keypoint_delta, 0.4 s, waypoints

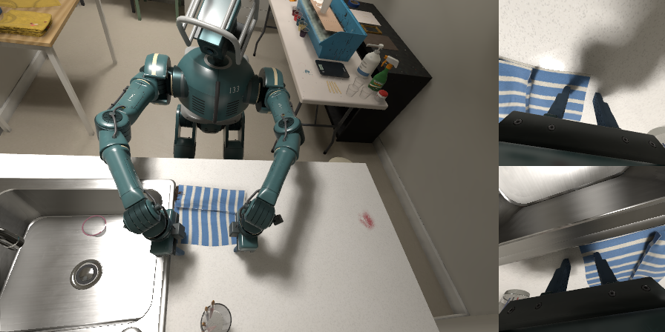R -63 741 220, 36 93 2, -7 0 100, 44. L 104 743 237, -11 99 -1, 7 0 -100, 44. Base. Camera 757, 15 81 57, 98 -19 0

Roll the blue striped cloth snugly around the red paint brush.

R499502508500500529504500471 L500502506498500529502500471
